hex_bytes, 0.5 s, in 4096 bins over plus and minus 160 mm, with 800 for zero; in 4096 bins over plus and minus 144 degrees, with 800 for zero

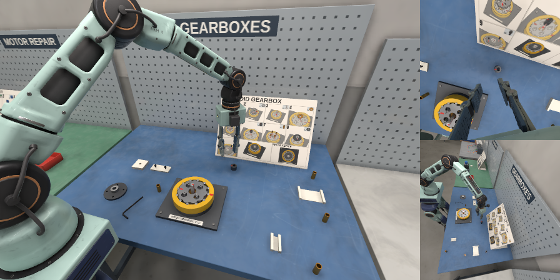R 61 451 630, -2 100 0, 96 2 28, 44. Base. Camera 584, -2 54 84, 100 3 0

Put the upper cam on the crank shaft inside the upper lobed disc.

8EB98BA817F67F889BADF800800800
